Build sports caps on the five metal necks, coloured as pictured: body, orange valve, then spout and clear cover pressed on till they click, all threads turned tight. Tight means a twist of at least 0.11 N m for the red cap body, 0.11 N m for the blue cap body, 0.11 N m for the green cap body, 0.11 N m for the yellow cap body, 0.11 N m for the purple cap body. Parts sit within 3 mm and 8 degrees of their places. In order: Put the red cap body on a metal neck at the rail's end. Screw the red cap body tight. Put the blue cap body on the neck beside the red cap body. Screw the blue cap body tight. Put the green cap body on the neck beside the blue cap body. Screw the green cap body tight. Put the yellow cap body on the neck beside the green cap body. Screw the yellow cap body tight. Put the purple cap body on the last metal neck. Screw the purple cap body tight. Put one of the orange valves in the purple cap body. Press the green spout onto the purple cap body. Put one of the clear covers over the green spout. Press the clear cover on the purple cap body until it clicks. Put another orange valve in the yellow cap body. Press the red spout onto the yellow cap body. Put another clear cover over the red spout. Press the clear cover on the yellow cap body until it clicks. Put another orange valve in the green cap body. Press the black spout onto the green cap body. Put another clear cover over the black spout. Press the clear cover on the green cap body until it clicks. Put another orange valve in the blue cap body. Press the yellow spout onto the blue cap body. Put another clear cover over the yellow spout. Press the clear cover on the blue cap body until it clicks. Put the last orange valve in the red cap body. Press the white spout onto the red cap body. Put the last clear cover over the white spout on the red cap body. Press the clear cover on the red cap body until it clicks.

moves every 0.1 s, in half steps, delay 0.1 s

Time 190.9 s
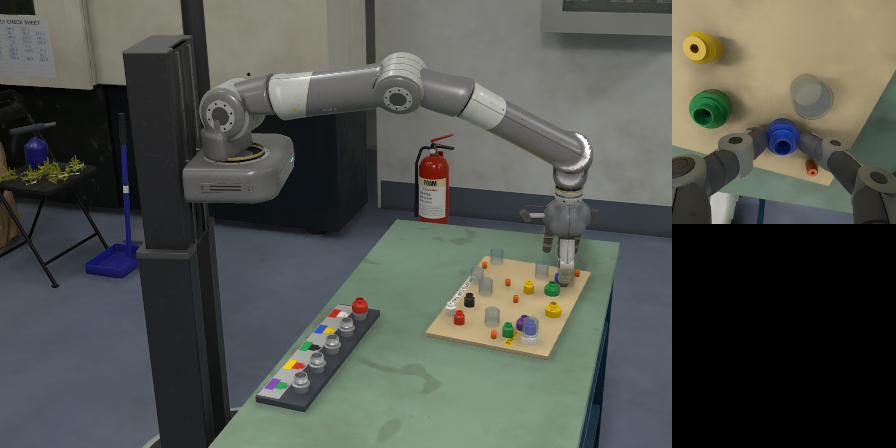C521 R620714712500600503516497599026t500473675i530613666m500522678r470613666e530604710

R499500503t500513496i500492505m500480493r500492505
R498490501t500514496i500492505m500479492r500492505
R497476499i500492505r500492504
R488450491i500492504
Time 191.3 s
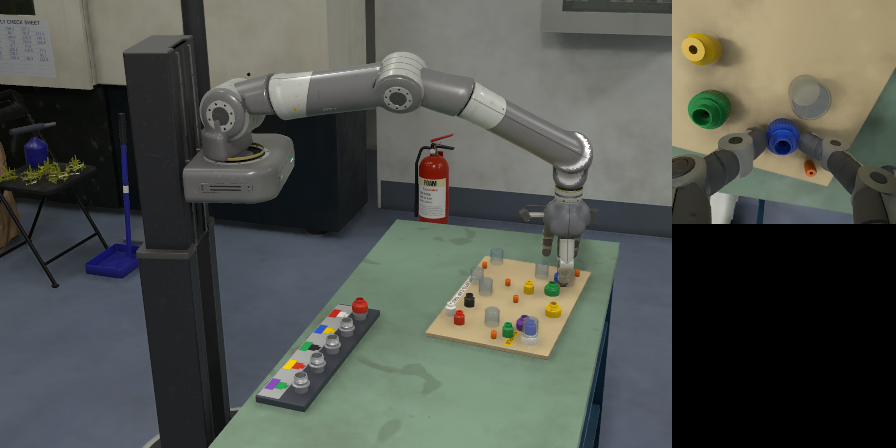C521 R620714713500600503516497599026t500473675i530604672m500522678r470603672e530603710

R470434486500504500500
R441430473500510500500t500515495r500496502
R412440460500514500500i500498501
R393460449501516502500
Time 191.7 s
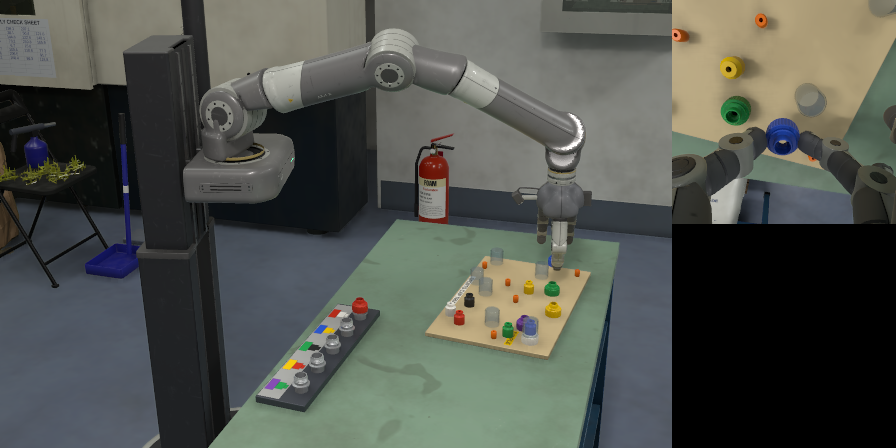C521 R613701709501600503519497598026t500473675i530596676m500522678r470597675e523588706

R384482445501518502500e427418451
R379496445501520502500e426430456
R378500444499518503500e430438466
R378500444499518503500
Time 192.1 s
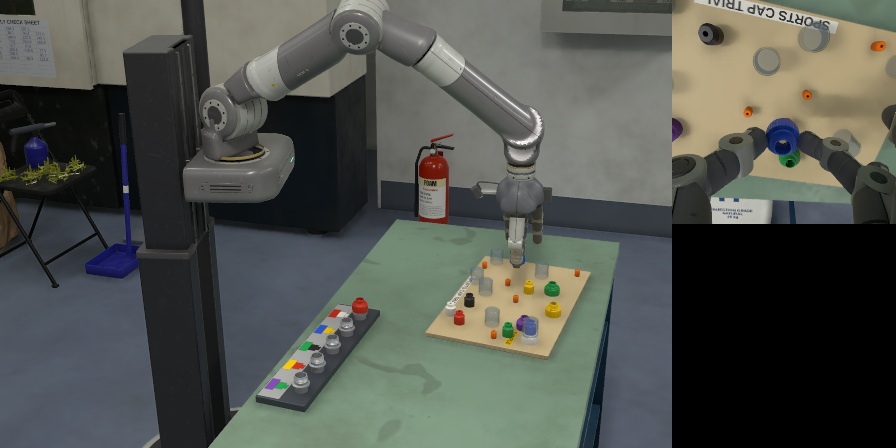C521 R588696698502600503532496595026t500473675i530595676m500522678r470594677e507568696

R379500445501518502500
R378500444501518502500
R381500444499520503500
R381500444499520503500
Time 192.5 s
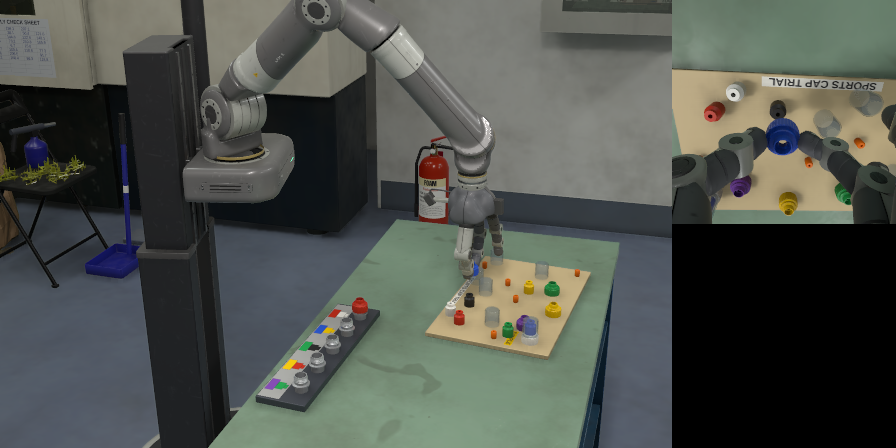C521 R561696685502600503545497589026t500473675i530595676m500522678r470594677e491556691

R380500447501518502500
R378500444501518502500
R380500443499518503500
R382500446499518503500
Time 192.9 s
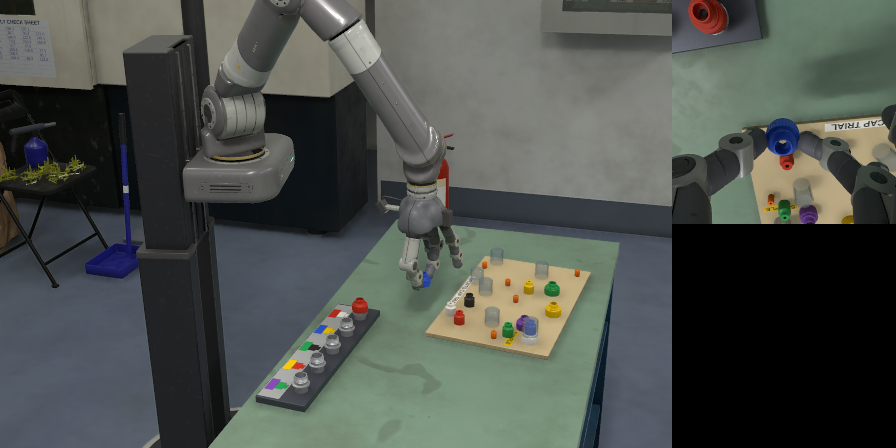C521 R535696673502600502558497582026t500473675i530595676m500522678r470594677e476548688

R383500448499518503500
R389502449501518502500
R402504455500516500500
R431506468498510501500
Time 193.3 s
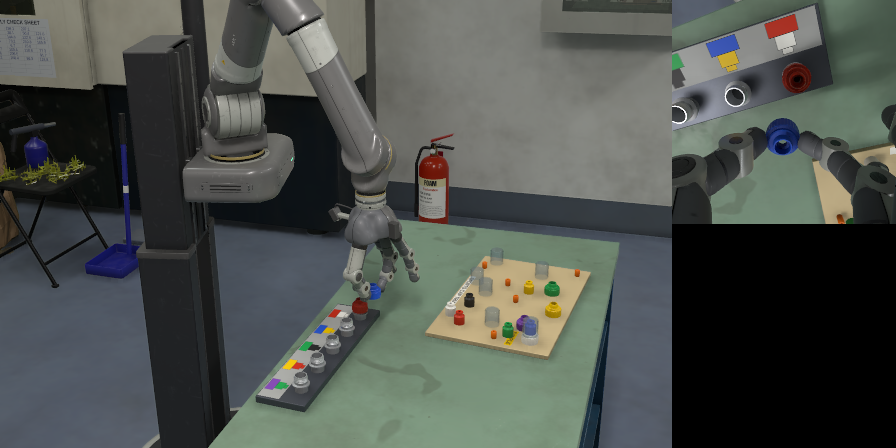C521 R509696662502600502568497573026t500473675i530595676m500522678r470594677e462543687

R461508482499506503500
R484508493
R496506498
hold
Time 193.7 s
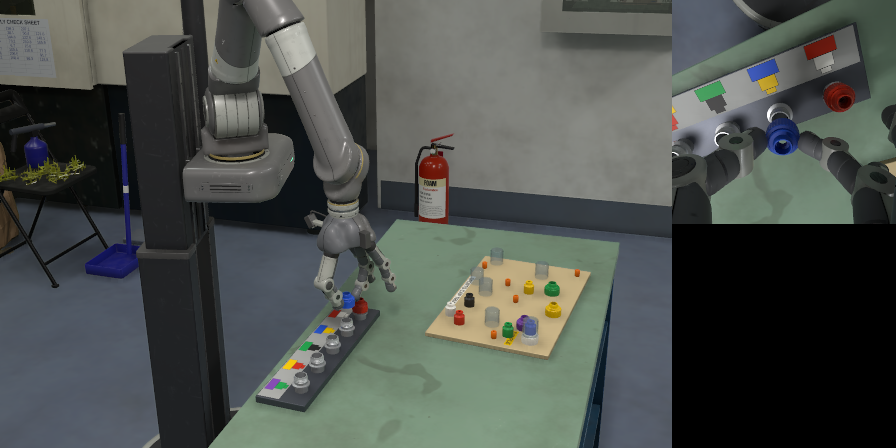C521 R499697657501600502572498569026t500473675i530595676m500522678r470594677e457543685

hold
hold
hold
R499508498m500478492
